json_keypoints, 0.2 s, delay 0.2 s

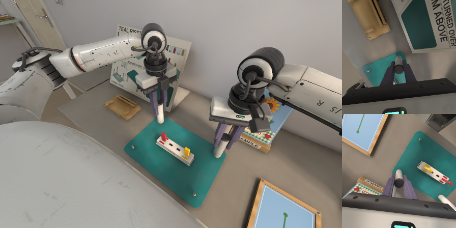R 423 56 75, 0 0 -100, -39 92 0, 27. L 424 316 74, 0 0 -100, 97 -24 0, 27. Base. Camera 134 47 464, 55 41 -73, 59 -81 0
{"right": {"points": [423.0, 56.0, 195.2, 431.8, 34.1, 75.2, 413.6, 77.7, 75.2]}, "left": {"points": [423.9, 316.0, 193.7, 446.7, 310.1, 73.7, 401.0, 321.6, 73.7]}, "base": [0.0, 0.0, 0.000]}

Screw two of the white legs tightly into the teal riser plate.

{"right": {"points": [423.2, 55.7, 195.2, 414.1, 36.7, 75.2, 431.5, 75.1, 75.2]}, "left": {"points": [424.3, 315.6, 193.8, 434.3, 297.0, 73.8, 413.8, 334.2, 73.8]}}
